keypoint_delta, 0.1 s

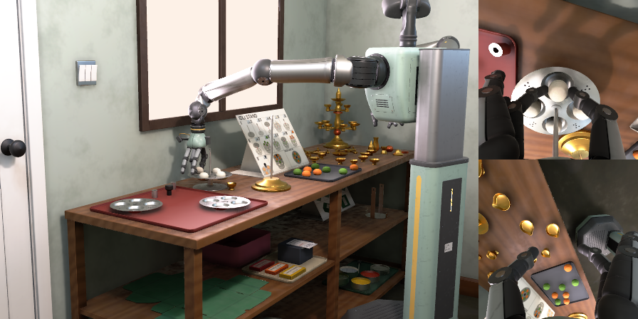R 692 332 2890, 0 100 0, 59 -1 -81, 64, tips 0 -42 145, 23 99 132, 0 40 147, -23 99 132. L -163 457 2397, 1 100 1, 44 -1 90, 30, tips 0 25 145, 23 -87 141, 0 -23 146, -23 -87 140. Base. Camera 532, 0 17 98, 100 0 0

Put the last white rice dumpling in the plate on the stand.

R500500500498500503503500496t500499500i500504496m500501500r500504496 L500500500503500505499500497t500501500i500499499m500499500r500500500 B500500500
